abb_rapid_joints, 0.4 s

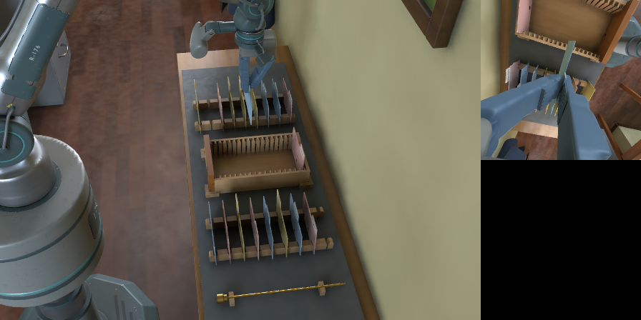R joints -9 30 92 2 59 -74, 597 101 207, -1 3 -100, -99 13 2, 1. Torso joints 221. Base. Camera 305 -898 1041, 18 66 -73, 97 -26 1
MoveAbsJ [-9.3,29.6,92.2,2.0,58.6,-74.5], vmax, fine, tool0;
g_MoveTo 0.7;
Set_torso [221.1];
Set_base [0.0,0.0,0.0];

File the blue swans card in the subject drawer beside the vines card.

MoveAbsJ [-1.8,37.4,82.5,2.2,60.1,-81.8], vmax, fine, tool0;
g_MoveTo 0.0;
